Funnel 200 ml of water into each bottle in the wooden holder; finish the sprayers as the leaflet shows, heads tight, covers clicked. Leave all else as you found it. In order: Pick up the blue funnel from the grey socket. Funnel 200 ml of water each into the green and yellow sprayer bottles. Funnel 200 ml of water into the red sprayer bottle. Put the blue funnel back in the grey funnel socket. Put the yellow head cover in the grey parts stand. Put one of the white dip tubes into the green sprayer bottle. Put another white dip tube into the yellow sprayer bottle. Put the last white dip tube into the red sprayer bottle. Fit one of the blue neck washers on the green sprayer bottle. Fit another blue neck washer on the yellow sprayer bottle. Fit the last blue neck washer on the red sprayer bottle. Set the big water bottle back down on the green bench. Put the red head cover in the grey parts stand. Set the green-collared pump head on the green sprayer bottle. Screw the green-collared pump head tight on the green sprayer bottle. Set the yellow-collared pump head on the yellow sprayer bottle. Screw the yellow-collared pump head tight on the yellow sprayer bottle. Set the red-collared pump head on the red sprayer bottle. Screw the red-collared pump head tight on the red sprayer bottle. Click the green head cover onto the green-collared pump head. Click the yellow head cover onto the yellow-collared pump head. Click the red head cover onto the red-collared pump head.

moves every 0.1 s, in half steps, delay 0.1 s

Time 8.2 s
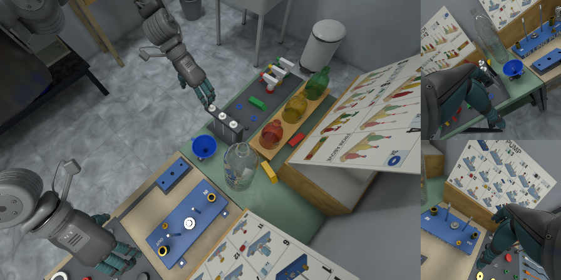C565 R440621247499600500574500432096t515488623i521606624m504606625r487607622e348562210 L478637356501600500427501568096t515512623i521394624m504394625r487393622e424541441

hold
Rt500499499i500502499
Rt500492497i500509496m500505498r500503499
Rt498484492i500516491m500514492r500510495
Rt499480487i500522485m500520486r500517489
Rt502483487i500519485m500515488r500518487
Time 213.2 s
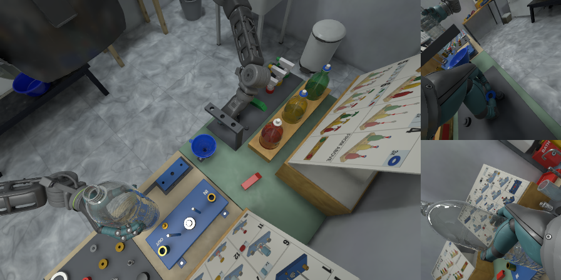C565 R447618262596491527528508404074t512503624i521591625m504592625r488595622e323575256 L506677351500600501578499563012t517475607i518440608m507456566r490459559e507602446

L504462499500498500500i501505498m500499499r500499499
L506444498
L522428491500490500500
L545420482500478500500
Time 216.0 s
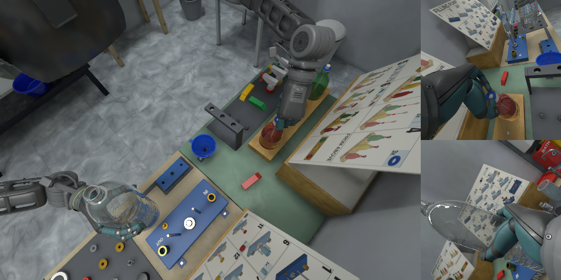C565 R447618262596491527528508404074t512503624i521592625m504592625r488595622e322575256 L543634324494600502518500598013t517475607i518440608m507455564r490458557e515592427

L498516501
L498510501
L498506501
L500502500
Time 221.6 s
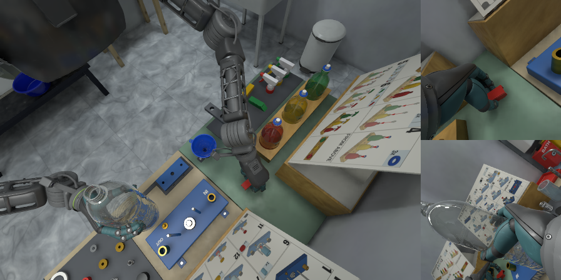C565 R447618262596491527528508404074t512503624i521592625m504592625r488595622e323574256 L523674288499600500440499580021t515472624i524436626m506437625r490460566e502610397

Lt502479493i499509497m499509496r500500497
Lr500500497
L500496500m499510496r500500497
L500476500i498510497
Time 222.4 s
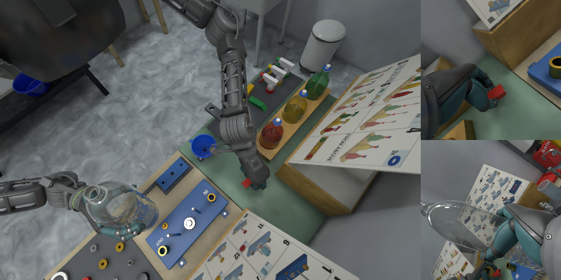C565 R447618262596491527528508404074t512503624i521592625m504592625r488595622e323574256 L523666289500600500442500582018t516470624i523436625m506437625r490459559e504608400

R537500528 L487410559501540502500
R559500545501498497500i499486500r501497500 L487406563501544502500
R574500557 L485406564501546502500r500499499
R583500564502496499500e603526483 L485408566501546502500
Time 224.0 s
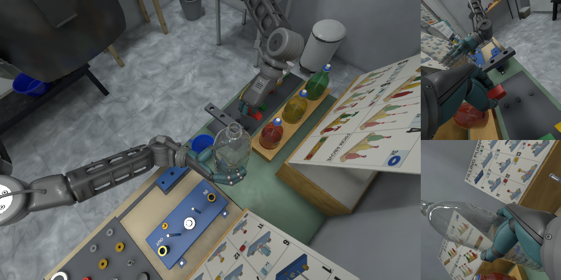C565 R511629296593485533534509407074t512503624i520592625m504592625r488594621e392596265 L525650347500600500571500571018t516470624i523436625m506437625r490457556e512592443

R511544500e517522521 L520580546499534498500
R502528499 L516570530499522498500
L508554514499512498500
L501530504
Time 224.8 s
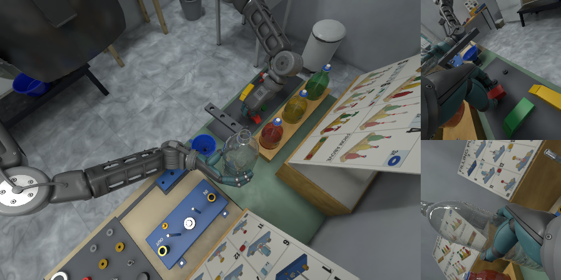C565 R513636296593485533535509407074t512503624i520591625m504592625r488594621e394599268 L529668355500600499584500554018t515470624i523437625m506437625r490457556e511597441

hold
R500514496499500498500 L504510500501502504500
R501526491500500496500t503524500i501486501r499497500 L505520502500506506500
R501530491 L503524501
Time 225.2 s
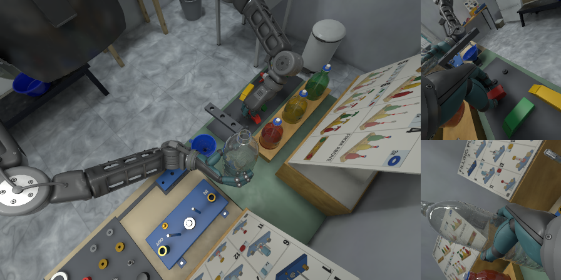C565 R513637296593485533535509407074t512503624i520591625m504592625r488594621e394599268 L529669355500600500584500554018t514470624i523437625m506437625r490457556e511598440

R500520496 L500520500
R500516500
R502514499 L500504500
hold
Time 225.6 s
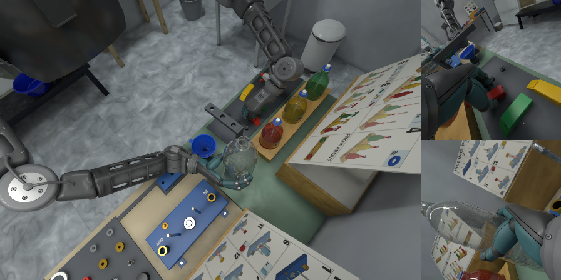C565 R513643295593483533535508407074t513503624i521592625m504592625r488594621e394603271 L529673355498600499585502552018t514470624i523437625m506437625r490457556e510600438

Lt502481494
Rt500524499
hold
R500496500
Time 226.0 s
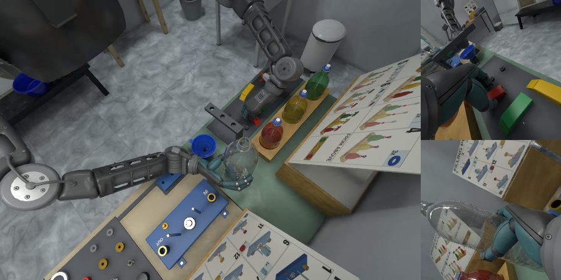C565 R514643294593483533535508407074t514503624i522592625m504592625r488594621e394603271 L529673355498600499585502552018t515470624i523437625m506437625r490457556e510600438

hold
hold
R502498499
R500496500501500502500
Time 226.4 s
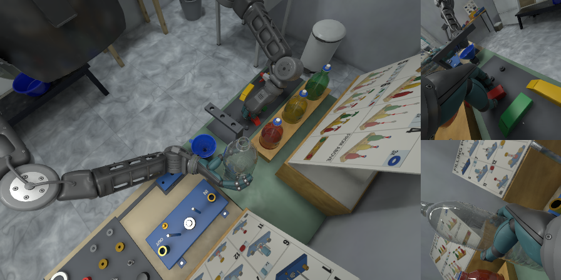C565 R513643295593484533535509407074t512503624i521592625m504592625r488594621e394603270 L529673355498600499585502552018t515470624i523437625m506437625r490457556e510600438

hold
hold
hold
R502498499t502522499r500496501 Lt503481494i499509497m500509497
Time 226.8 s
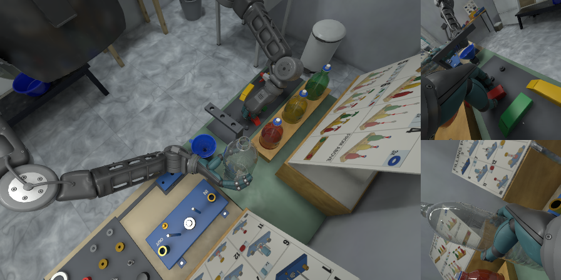C565 R513643295593484533535509407074t512503624i521592625m504592625r488595621e394602270 L529673355498600499585502552018t515470624i523437625m506437625r490457556e510600438

R502502499499500498500t501511501i500494501m500496500r500498500 Lt501491498i500504499m500504499
Rt500499500i500501500m500501500r500501500 L502498499t500501500i500499500m499500500
Rt500498500i500502500m500503500r500503500 Lt500502500i500498500m500498500
Rt500497500i500504500m500504500r500505500 L500494500t500504500i500496500m500496500
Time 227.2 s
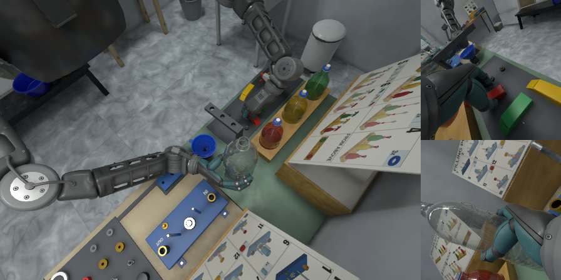C565 R514643294593483533535509407078t512501624i521594625m504593625r488595621e394603271 L529672355498600500585502552021t515471624i523436625m506436625r490457556e510599438

Rt501490500i500510500m500511500r500509500 L500476500t500507500i500492500m500492500r500501503
Rt503482496i500517496m500517497r500513498 L497452499i500494500r500502506
Rt504482495i500515495m500512498 L488430492500494500500m500495500r500503507
Rt503490497i500510496r500505499 L474418484500486500500r500501506
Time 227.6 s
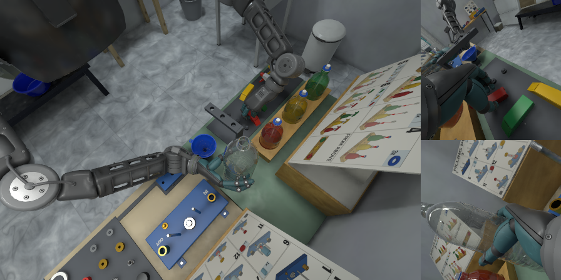C565 R513643294593483533535509407096t512490623i521606624m504604625r487605621e394603270 L529668355498600499585502552033t515477624i523429625m506430625r490458558e511598440

Rt501500500i500507497 L464414480501480497500r500500504
R496500500 L461416479501478497500r500500503
R479498491499500498500t500504501i500501499 L468430480501482497500
R459496484i500498500 L477450485500486500500
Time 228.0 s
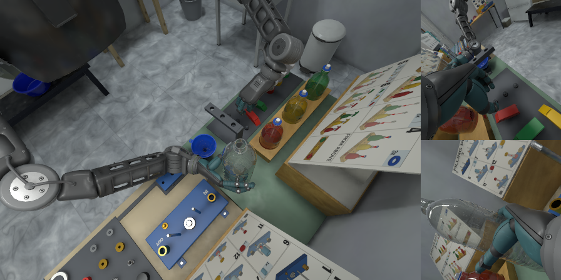C565 R513643294593483533535509407096t515484621i521616620m504610623r487610620e393603270 L522649351500600500577500564036t515479624i523428625m506428625r490460565e511591447

R443494475500502500500i500496501 L486474493
R435488476499504503500i500496501 L495492498
R430476487497510510500i500496502
R427460501495518519500e445464459
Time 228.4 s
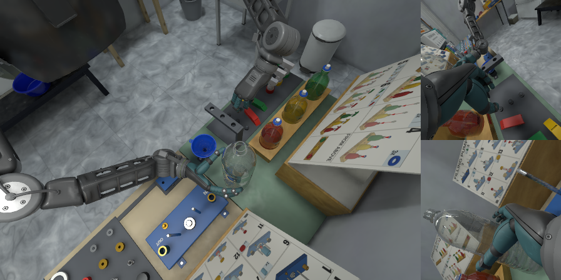C565 R501641290594485531533508406096t515485621i521611621m504610623r487610620e382600262 L520644350500600500574500567036t515479624i523428625m506428625r490460566e511590447

R420442515491530532500e453456463
R413430526489538543500e471454471
R414426532489540548500e507440480 L500500500e502492499
R420430532488538546500e541424490
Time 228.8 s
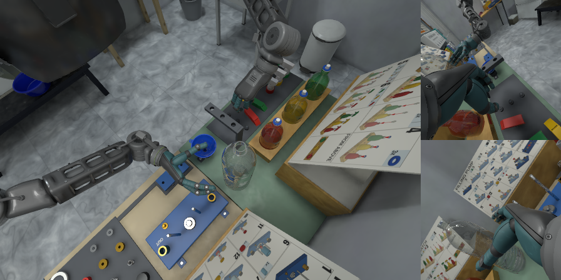C565 R487632292599505514513508401096t515485621i521609622m504610623r487610620e376593257 L520644350500600500574500567036t515479624i523428625m506428625r490460566e512590447

R438442527489532537500e553430498
R455460518491524527500e547446505
R476480510495512515500e528470506
hold
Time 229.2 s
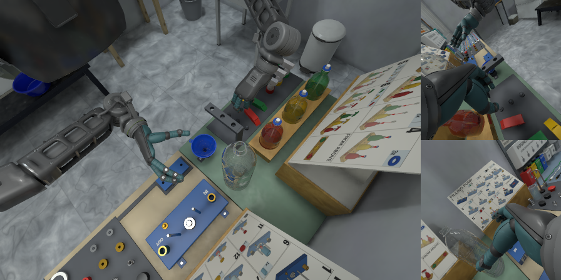C565 R472620296594533490489501401096t515485621i521609622m504610623r487610620e385578256 L520644350500600500574500567036t515479624i523428625m506428625r490460566e512589447

hold
R501500502500502500500
hold
hold
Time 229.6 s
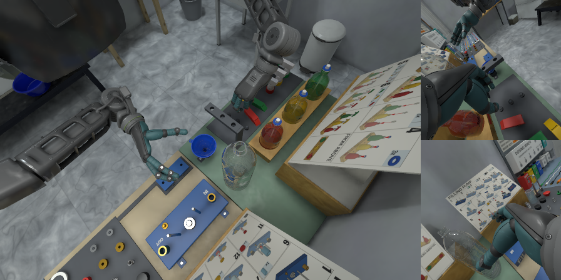C565 R471620296593534488488500401096t515485621i521609622m504610623r487610620e385578256 L520644350500600500574500567036t515479624i523428625m506428625r490460566e512589447

hold
B500505500
B500513500
B500523500
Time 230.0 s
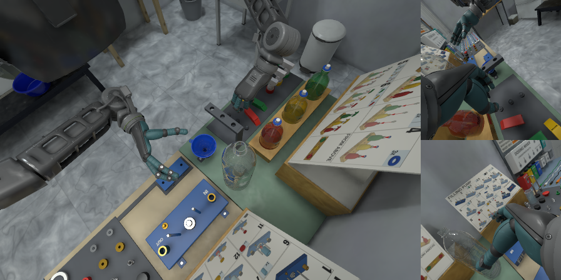C565 R472620297593534488487500401096t515485621i521609622m504610623r487610620e387578258 L520644350500600500574501567036t515479624i523428625m506428625r490460566e513589449

B500533500
B501542500
B501549500
B500556500
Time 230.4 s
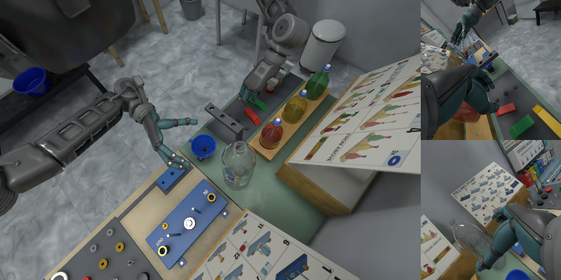C565 R482620307593534488487500401096t515485621i521609622m504610623r487610620e398578269 L530644360500600500574500567036t515479624i523428625m506428625r490460566e524589460

R501500502 B500562500
B501567500
B501571500
B501573500
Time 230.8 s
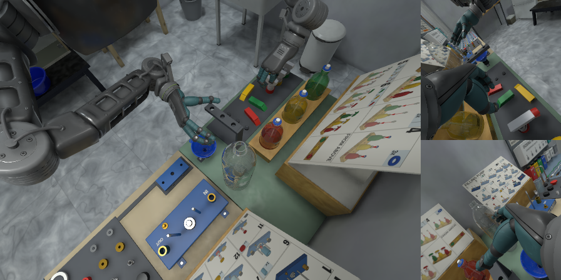C565 R500620326593534488487500401096t515485621i521609622m504610623r487610620e416578289 L548644379500600500574500567036t515479624i523428625m506428625r490460566e543589480

B501573500
R500500500 B501573500
B501571500
B501568500
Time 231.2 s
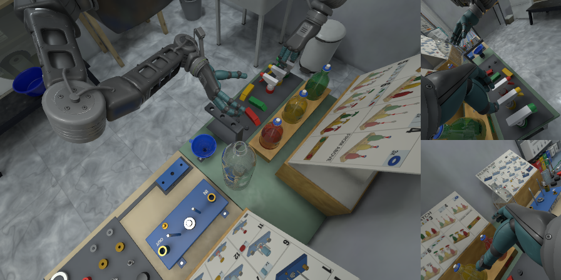C565 R521620348593534488487500401096t515485621i521609622m504610623r487610620e437578310 L569644401500600500574500567036t515479624i523428625m506428625r490460566e563589501

B500564500
B500558500
B501551500
B501544500
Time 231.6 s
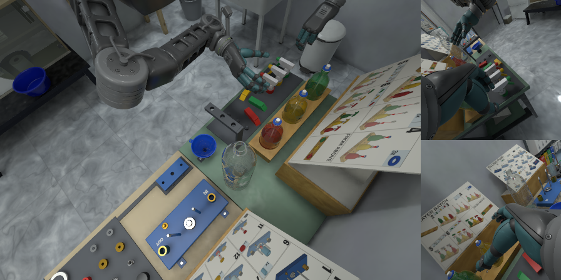C565 R538620367593534488487500401096t515485621i521609622m504610623r487610620e454578328 L586644420500600500574500567036t515479624i523428625m506428625r490460566e580589519

B500535500
B500526500
B500516500
B500507500
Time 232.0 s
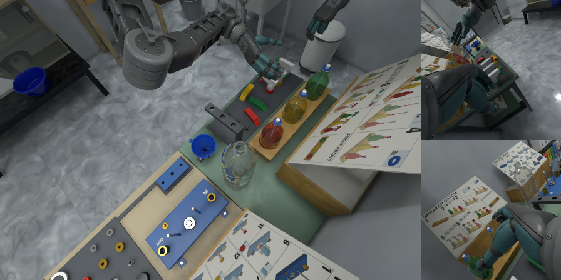C565 R548620377593534488487500401096t515485621i521609622m504610623r487610620e462578337 L596644430500600500574500567036t515479624i523428625m506428625r490460566e588589528

hold
hold
hold
hold
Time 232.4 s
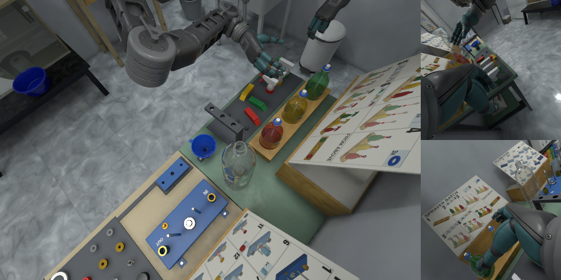C565 R548620377593534488487500401096t515485621i521609622m504610623r487610620e462578337 L596644430500600500574501567036t515479624i523428625m506428625r490460566e588589528

hold
hold
Rt500503502i500496502m500495502r500495502 L483500485500498500500
Rt500504502 L466502468
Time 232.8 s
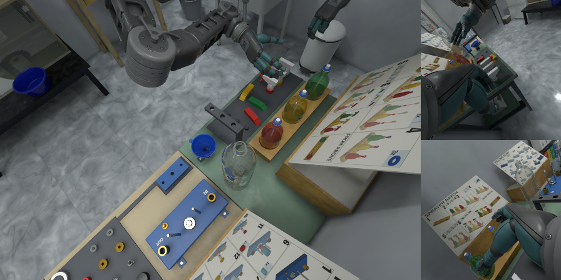C565 R548620377593534488487500401096t515485621i521609622m504610623r487610620e462578337 L596644430500600500574500567036t515479624i523428625m506428625r490460566e588589528

Rt500504502i500496502 L443504449500496500500
Rt500505501i500497501m500496500r500496500 L430504437500494500500
Rt500504501i500497501m500496500 L423504430500492500500
Ri500497501 L422506428500492500500
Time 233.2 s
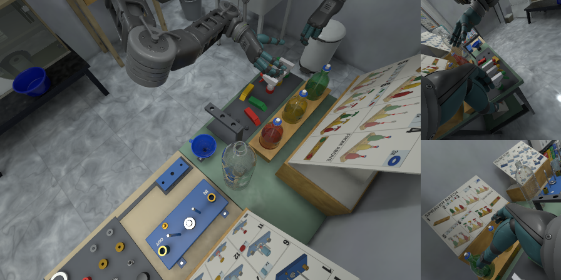C565 R548620377593534488487500401096t515489623i521605625m504605625r488604622e462578337 L586645421500600500572500569036t515479624i523428625m506428625r490460566e589592523

L427518434499494498500e501522448
L439532445499494498500e499520455
Ri500499500 L464542469
L487542488
